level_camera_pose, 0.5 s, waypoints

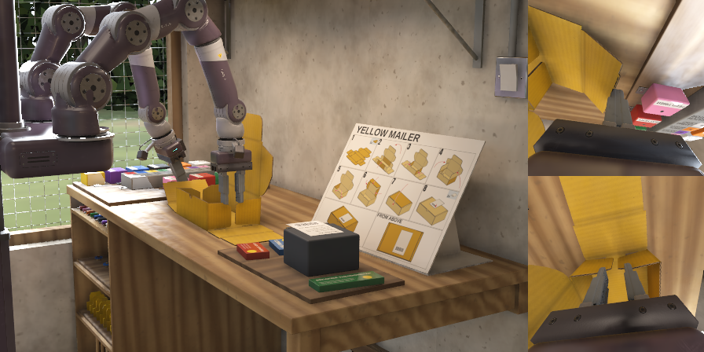R -82 388 1871, 1 100 0, -90 1 -44, 31. L -244 397 2193, 33 91 24, -53 -3 85, 0. Base. Camera 1316, 0 17 98, 100 0 0
R479597718501600500410501456031 L439599798533591524447497585000 B500500500

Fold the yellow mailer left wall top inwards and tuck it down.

R479601717500600500410500456033 L440598797534591523448498585000
